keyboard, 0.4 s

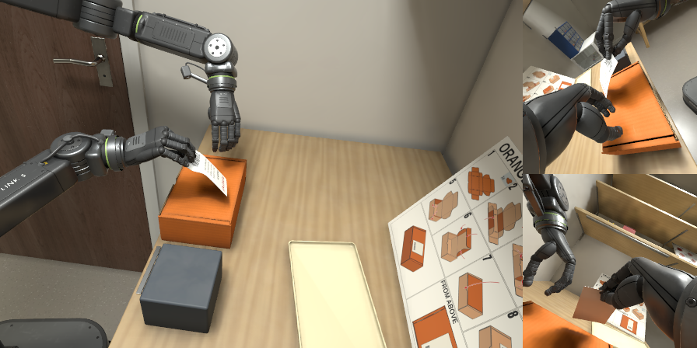R -112 415 602, 81 53 25, 56 -82 -6, 0, tips 13 33 104, 21 39 105, 4 44 105, -10 44 101, -23 40 92. L -70 461 716, -7 100 -3, -23 2 97, 25, tips 13 -20 105, 18 -58 105, 3 -58 105, -11 -58 102, -23 -60 92. Base. Camera 1442, 4 60 80, 100 -7 0

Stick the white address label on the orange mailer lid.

R> d3 w5 thumb 0 -1 1 L> d5 w3 e1
